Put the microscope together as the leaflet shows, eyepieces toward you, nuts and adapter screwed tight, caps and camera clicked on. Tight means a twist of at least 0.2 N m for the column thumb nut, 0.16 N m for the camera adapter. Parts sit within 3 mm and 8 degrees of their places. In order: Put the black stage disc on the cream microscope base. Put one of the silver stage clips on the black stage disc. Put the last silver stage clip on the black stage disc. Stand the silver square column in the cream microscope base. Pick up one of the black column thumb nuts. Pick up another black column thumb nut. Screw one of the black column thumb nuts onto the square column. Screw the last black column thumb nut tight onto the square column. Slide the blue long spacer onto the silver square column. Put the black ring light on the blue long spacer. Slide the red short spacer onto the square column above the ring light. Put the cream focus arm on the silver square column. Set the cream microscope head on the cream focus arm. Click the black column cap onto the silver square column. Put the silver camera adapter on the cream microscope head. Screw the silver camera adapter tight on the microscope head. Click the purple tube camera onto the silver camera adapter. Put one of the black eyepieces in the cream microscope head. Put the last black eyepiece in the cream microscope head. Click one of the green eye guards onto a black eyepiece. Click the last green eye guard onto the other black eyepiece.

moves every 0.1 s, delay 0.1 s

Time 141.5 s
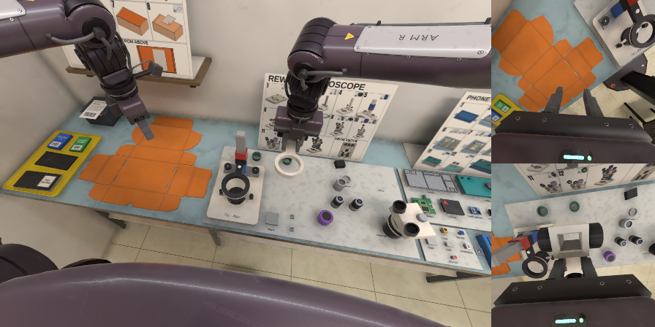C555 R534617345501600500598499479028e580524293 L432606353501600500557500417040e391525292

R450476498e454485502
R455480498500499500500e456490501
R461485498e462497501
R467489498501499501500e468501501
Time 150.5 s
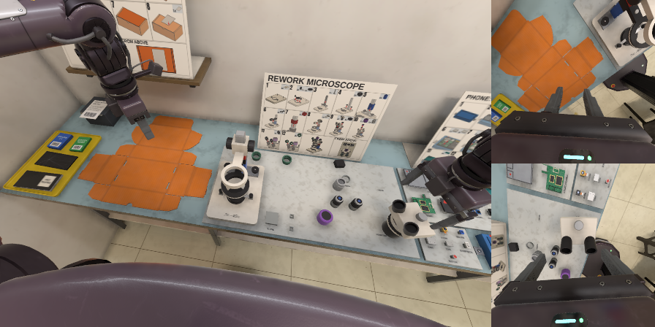C555 R612623303499600500513500401109e630542233 L432606353500600500557500417040e390525293

R517511493499505499500
R509511496500503499500
R503506498
R500501499
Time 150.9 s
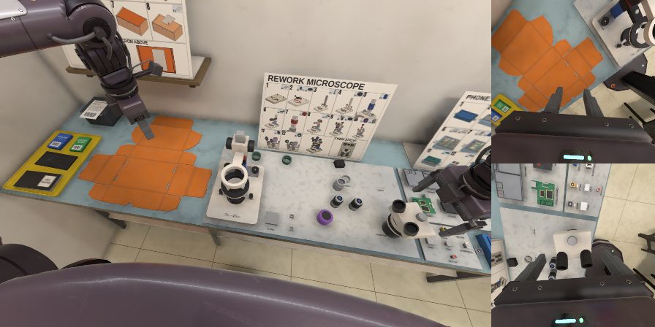C555 R619628300500600500505500400109e630546229 L432606353500600500557500417040e390525293

hold
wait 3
R498499500
hold
hold
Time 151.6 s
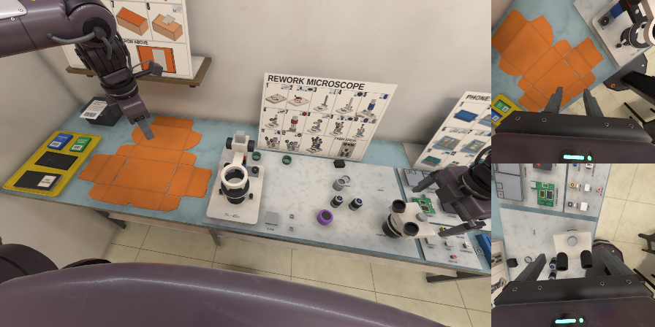C555 R619628300500600500505500400109e630545230 L432606353500600500557500417040e390525293

hold
R499504499
R499511499
R500519499
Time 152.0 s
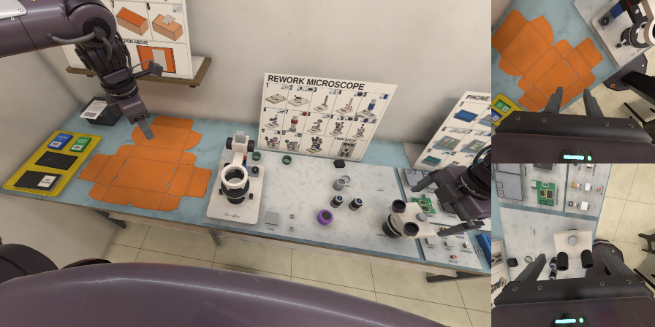C555 R619629301500600500505500400109e630546230 L432606353500600500557500417040e390525293

R500526499
R499529499
R499527499
R500519499e501507505
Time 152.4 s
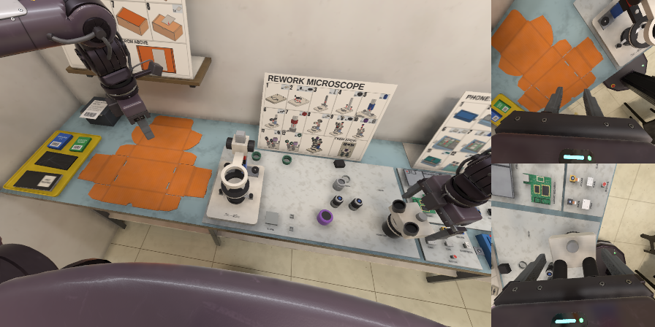C555 R619638301500600499505499400109e630547232 L432606353500600500557500417040e390525293

R500511498
R500505498
hold
hold
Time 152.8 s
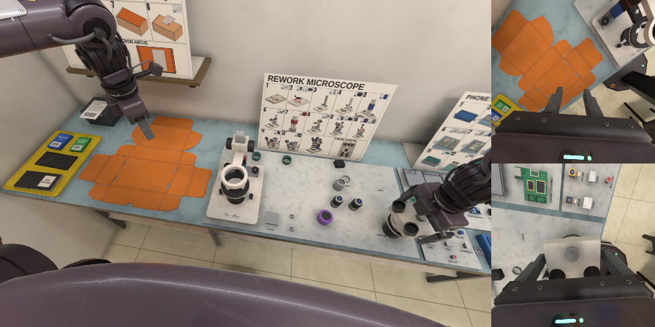C555 R619646300500600500505500400109e630549233 L432606353500600500557500417040e390525293

R499499499500500500475
hold
hold
hold
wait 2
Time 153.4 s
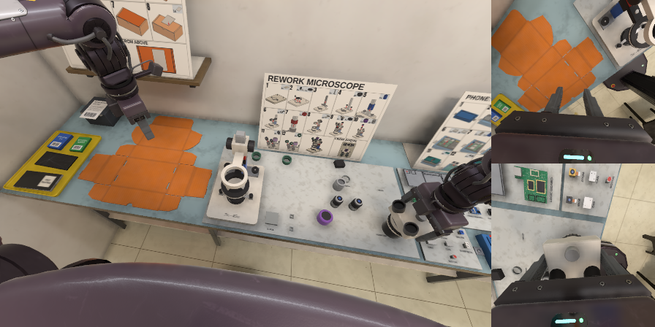C555 R619646300500600499505499400096e630549233 L432606353500600500557500417040e390525293

R500498500
R500492499
R498485500
R491478502501498500500
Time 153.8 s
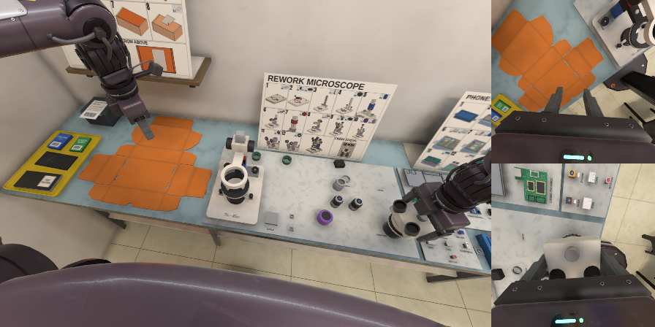C555 R619645300500600499505499400096e630549233 L432606353500600500557500417040e390525293

R483472503501495500500
R471471505500491500500
R460475508500488500500
R452478511500486500500e495485528
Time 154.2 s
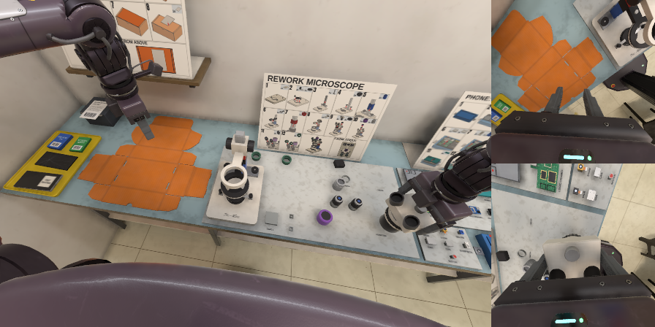C555 R609635303500600500515500401096e630547234 L432606353500600500557500417040e390525293

R447479512500485500500e491483536
R445479511500484500500e489482537
R444479511501483501500e483477540
R445479511501483501500e479474540
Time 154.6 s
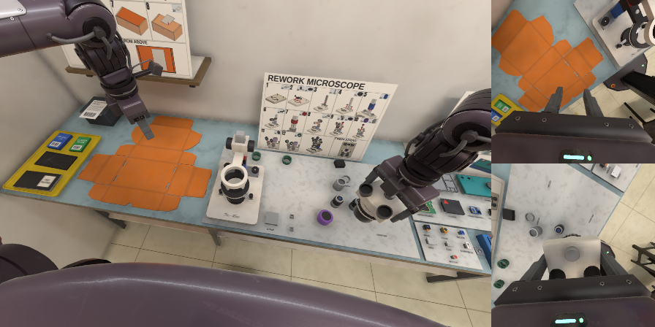C555 R586626308500600500538500408096e627540247 L432606353500600500556500417040e390525293

R446479511500484500500e473469541
R445480511500484500500e468471541
R445479512501484500500e466478538
R446479511501484500500e464482535
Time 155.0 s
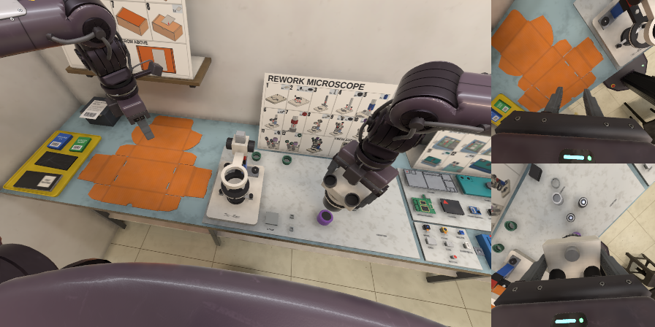C555 R562619314501600500560499420096e616528265 L432606353500600500557500417040e390525293

R446480511500483501500e457475531
R446480511500483501500e455475527
R447479511501484500500e455483524
R446479512501484500500e454487522
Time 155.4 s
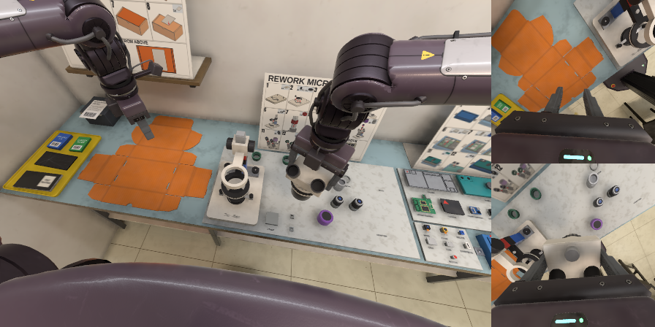C555 R538611320501600500579499438096e599518279 L432606353500600500557500417040e391525293

R447479512500484501500e453489519
R448480511500484501500e453490515
R450481510501484501500e453492511
R454483509501486501500e455494507
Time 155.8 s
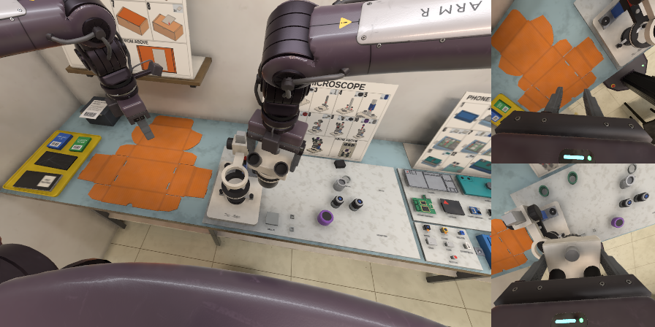C555 R514603325501600500592499460096e578513288 L432606353501600500557500418040e391525292

R460487507501488500500e458496505
R466491506501489500500e463499504
R473496505500491501500e470501503
R484502503500495501500e480503502
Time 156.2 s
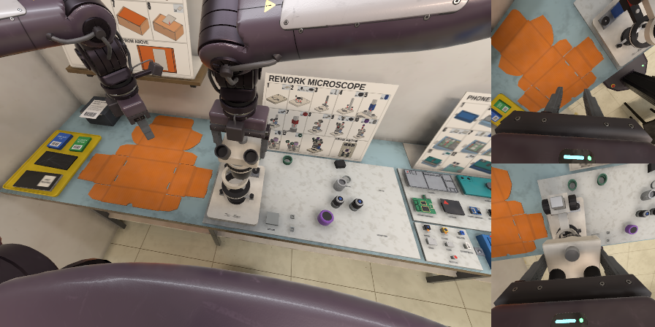C555 R498599329501600500597499476096e561511290 L433606353501600500557500418040e391525293

R493505501501498500500
R498502499501499500500
R500498498
hold
